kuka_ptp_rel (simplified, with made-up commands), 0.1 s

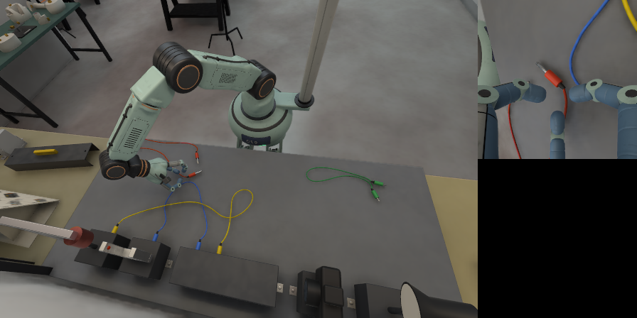R joints 39 40 81 15 89 9, 343 -246 38, -35 50 -79, 45 -65 -61, 31, tips 0 -23 132, 20 12 133, -20 12 133. Torso joints 205. Base. Camera 683 114 753, -51 -18 -84, -18 98 -9

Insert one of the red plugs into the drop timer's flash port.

PTP_REL {A1 -0.25, A2 -0.23, A3 1.58, A4 0.16, A5 -1.32, A6 -0.15}
GRIP(21.5)
SET_thumb({thumb_x 0.0, thumb_y 2.5, thumb_z 0.5})
SET_index({index_x -1.9, index_y -1.5, index_z 0.1})
SET_middle({middle_x 1.9, middle_y -1.5, middle_z 0.1})
